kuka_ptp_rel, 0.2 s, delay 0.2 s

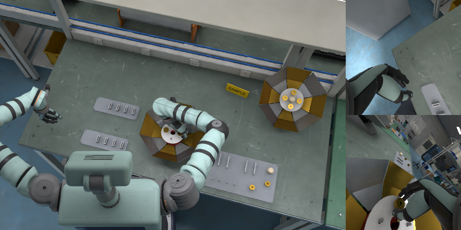R joints 65 45 -79 91 136 -140 -113, 399 -233 112, 0 0 -100, -66 -75 0, 29, tips 12 18 104, 20 60 106, 5 60 105. L joints 96 80 -111 104 -97 78 -70, 429 321 217, -1 -60 -80, 15 -80 59, 16, tips 13 -25 105, 20 -54 105, 6 -54 106. Torso joints 335. Base. Camera -234 -222 1718, 41 1 -91, 0 -100 -1

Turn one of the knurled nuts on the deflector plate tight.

R: PTP_REL {A1 -0.61, A2 1.29, A3 -0.80, A4 4.95, A5 -8.09, A6 1.09, A7 -9.95}
R: GRIP(13.5)
R: SET_thumb({thumb_x 0.0, thumb_y 1.5, thumb_z 0.3})
R: SET_index({index_x 0.0, index_y -2.0, index_z 0.1})
R: SET_middle({middle_x 0.0, middle_y -4.0, middle_z 0.1})
L: PTP_REL {A1 0.03, A2 0.00, A3 0.01, A4 -0.11, A5 0.06, A6 0.06, A7 -0.14}
L: GRIP(16.7)
